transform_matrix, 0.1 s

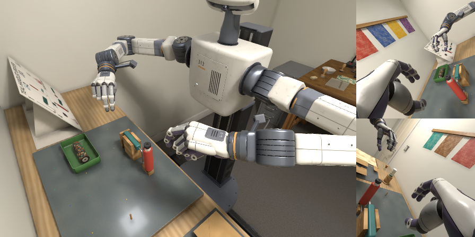R 501 -121 230, 29 50 -82, 41 71 57, 46, tips 15 16 125, 24 77 126, 7 77 126, -10 40 66, -22 39 59. L 461 212 269, 29 -50 -82, -40 71 -58, 46, tips 15 -16 124, 24 -77 126, 7 -78 125, -10 -40 66, -22 -39 59. Base. Camera 705 472 647, -52 -59 -62, -77 64 4
right matrix: -0.865 0.411 0.287 0.501 0.501 0.709 0.496 -0.121 0.000 0.573 -0.819 0.230; gripper: 0.046; thumb: 0.015 0.016 0.125; index: 0.024 0.077 0.126; middle: 0.007 0.077 0.126; ring: -0.010 0.040 0.066; little: -0.022 0.039 0.059
left matrix: -0.868 -0.405 0.286 0.461 -0.496 0.709 -0.501 0.212 0.000 -0.577 -0.817 0.269; gripper: 0.046; thumb: 0.015 -0.016 0.124; index: 0.024 -0.077 0.126; middle: 0.007 -0.078 0.125; ring: -0.010 -0.040 0.066; little: -0.022 -0.039 0.059
base: 0.000 0.000 0.000

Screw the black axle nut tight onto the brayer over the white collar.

done
